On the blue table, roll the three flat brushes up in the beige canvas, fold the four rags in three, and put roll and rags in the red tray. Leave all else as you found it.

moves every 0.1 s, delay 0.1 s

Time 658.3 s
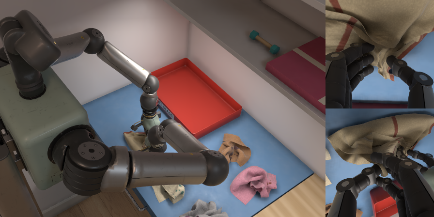C547 R498811489495590544441462572000t500495643i523495643m500511649r477493643e538715399 L491829519500600499446500584018t500520645i523484646m500484646r477484646e435713542

L500503496t500495500i500504500m500504500r500504500
L500502496t500495500i500504500m500504500r500504500
L500502495t500495500i500504500m500504500r500505500
L501502495498500499500t500495500i500504500m500504500r500505500
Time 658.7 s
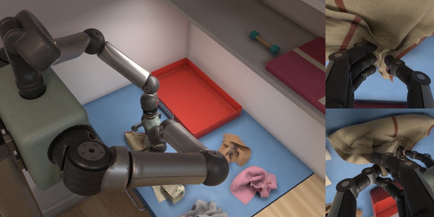C547 R498811489495590544441462572000t500495643i523495643m500511649r477493643e538715399 L491829518501600499445501584010t500516645i523488646m500488646r477489646e435713542

L501502495t500495500i500504500m500504500r500505500
L500503496t500495500i500504500m500504500r500505500
L500503496t500495500i500504500m500504500r500505500
L500502497t500495500i500504500m500504500r500505500
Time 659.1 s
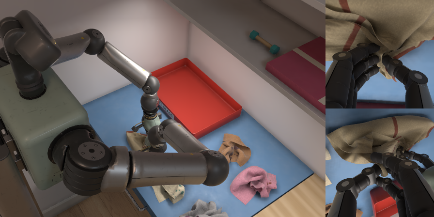C547 R497811489495590544441462572000t500495643i523495643m500511649r477493643e538715399 L492829517501600498445502584002t500512645i523493646m500492646r477495647e435713542

Lt500495500i500504500m500504500r500505500
Lt500495500i500504500m500505500
Lt500494500i500504501m500506500
Lt500498499i500502500m500502499
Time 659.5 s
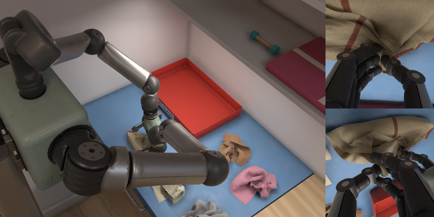C547 R498811489495590544441462572000t500495643i523495643m500511649r477493643e538715399 L492828517501600498445502584000t500511646i523497647m500494648r477499647e435713542

Lt500494497i500502499m500505498r500503499
Lt500490495i500503498m500507497r500504498
Lt500489495i500503498r500504498
Lt500489496
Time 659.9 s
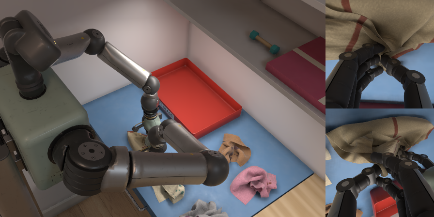C547 R498811489495590544441462572000t500495643i523495643m500511649r477493643e538715399 L492829517501600498445503584000t500510645i523500645m500493647r477503645e435713542

hold
Lt500488495i500502499m500508497r500502499
Lt500483492i500504498m500511495r500504498
Li500505498r500504498
Lt500483492
hold
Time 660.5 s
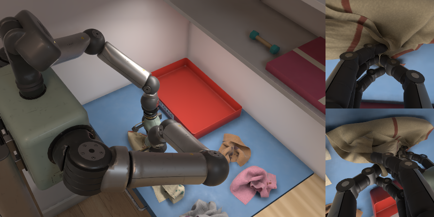C547 R498811489495590544441462572000t500495643i523495643m500511649r477493643e538715399 L492829517501600498445503584000t500509645i523502644m500492647r477506644e435713542

Lm500513496
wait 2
L498498499
L496497498500500499500
L495493499500499498500
L494489499500499498500
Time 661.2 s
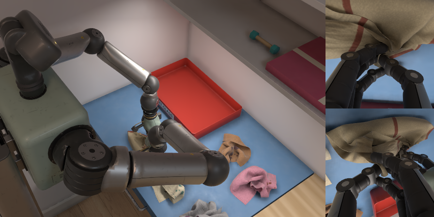C547 R498811489495590544441462572000t500495643i523495643m500511649r477493643e538715399 L491828516502600498445503584000t500506645i523503644m500490649r477507643e433713543

L493487499500499497500
L492488499499499496500m500515494
L491489500499499496500
L490489500499500496500
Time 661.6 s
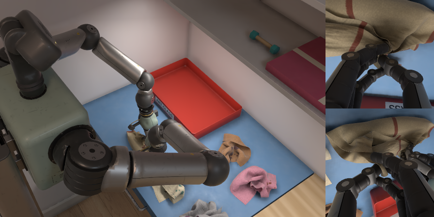C547 R498811489495590544441462572000t500495643i523495643m500511649r477493643e538715399 L488823516507600497444507583000t500506645i523505643m500490649r477507643e426710548

L490489499500500496500
L490489498500499496500
L490490498499499496500
L489491498499499496500
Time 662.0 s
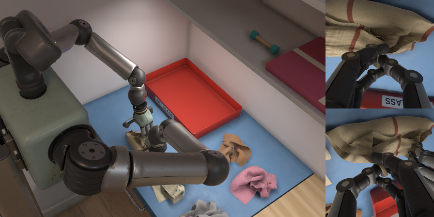C547 R498811489495590544441462572000t500495643i523495643m500511649r477493643e538715399 L484818516513599497444510582000t500506645i523505643m500490649r477507643e419708552

L489491498500499496500
L489492497500499496500
L491493497500499497500
L493495498
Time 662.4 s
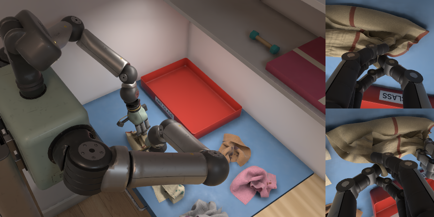C547 R498811489495590544441462572000t500495643i523495643m500511649r477493643e538715399 L480815515519598496443514581000t500506645i523505643m500490649r477507643e412707555

L497497498500500499500
hold
L499499499
hold
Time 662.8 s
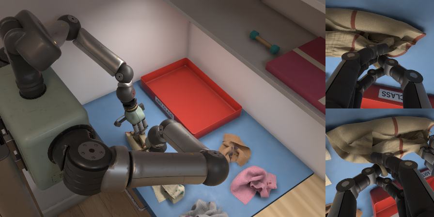C547 R498811489495590544441462572000t500495643i523495643m500511649r477493643e538715399 L479814515520598496443515581000t500506645i523505643m500490649r477507643e410707555

hold
hold
hold
R499497498501500499500 L498498498501500499500
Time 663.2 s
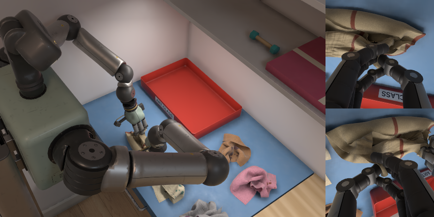C547 R498811489495590544441462572000t500495643i523495643m500511649r477493643e538715399 L479814515520598496443515581000t500506645i523505643m500490649r477507643e410707555

R497495496501500497500 L496497498503499497500
R495493495501501496500 L494496497504499496500
R493492494501501495500 L492495496505499495500e495498502
R493493493501501494500 L491495495505498494500
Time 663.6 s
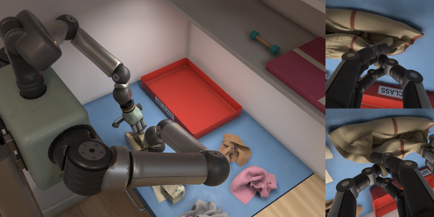C547 R496809488500589545440464571000t500495643i523495643m500511649r477493643e538715398 L477812514526597502443513581000t500506645i523505643m500490649r477507643e408706556

R493494493501501494500 L491496495505498494500
R492495493501501494500 L491498494505499494500
R492497493501501494500 L491498494506499494500
R491499493502501494500 L492499494506499494500
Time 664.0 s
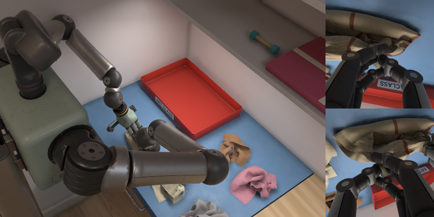C547 R493807485509588547438468572000t500495643i523495643m500511649r477493643e538716400 L473811512534593510442512581000t500506645i523505643m500490649r477507643e404708556

R490500492503501495500 L491500493506499495500
R489501492503502495500 L490501494505499495500
R489501492502502494500e496506506 L490501493505499494500
R488502493502501493500 L489502494506499494500
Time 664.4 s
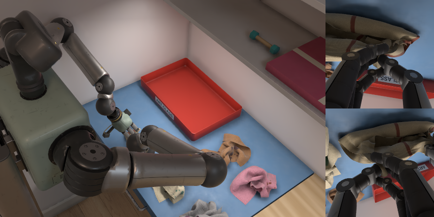C547 R490807481517585550437470572000t500495643i523495643m500511649r477493643e536719401 L471812509541589519442510581000t500506644i523505643m500490649r477507643e402711556

R487502494502501494500 L487502495506500494500
R488503494502501495500 L488503497504500495500
R490502496501501496500 L489502500503499497500
L492500503502499498500
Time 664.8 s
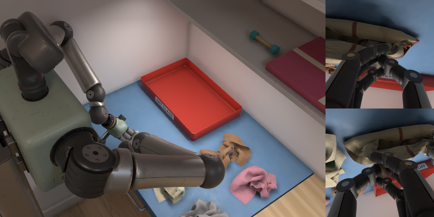C547 R487809478524582553436473572000t500495643i523495643m500511649r477493643e534722402 L468812506546585525442508581000t500506644i523505643m500490649r477507643e400713555

R495499502
hold
hold
hold
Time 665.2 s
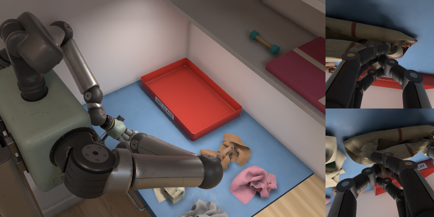C547 R486809478524582553436473572000t500495643i523495643m500511649r477493643e534723403 L467812505547585525442508581000t500506644i523505643m500490649r477507643e400713555

hold
hold
R495499504
R494500505
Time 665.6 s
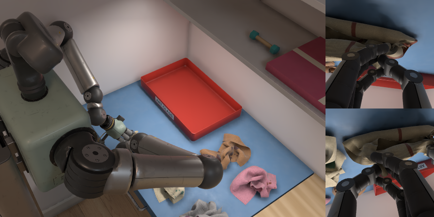C547 R486809478524582553436473572000t500495643i523495643m500511649r477493643e534723403 L467812506547585525442508581000t500506644i523505643m500490649r477507643e400713555

R495500505
hold
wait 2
R496499503 L495501506
R495499504 L494501508 B500498500
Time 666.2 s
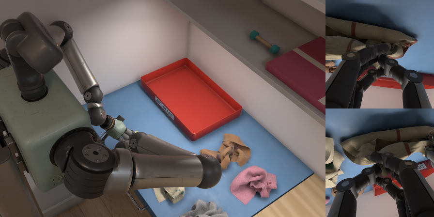C547 R485809479524582552436473572000t500495643i523495643m500511649r477493643e533724404 L467812506547585525442508581000t500506644i523505643m500490649r477507643e400713555

R494499506 L493500510 B500495500
R493499508 L492500512 B500493500
R492499509 L491500512 B500491500
R491499509 L489500512 B500490500
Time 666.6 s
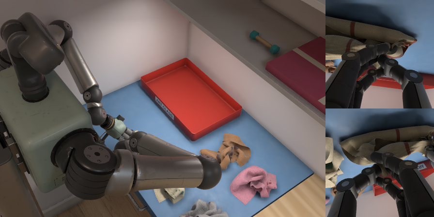C547 R485809479524582552436473572000t500495643i523495643m500511649r477493643e533726403 L467813506547585525442508581000t500506644i523505643m500490649r477507643e400711554

R490498510 L489500512e494491504 B500488500
R489499511 L488500512 B500486500
R490499511 L490499511 B500485499
R492499511 L491499512 B500484499
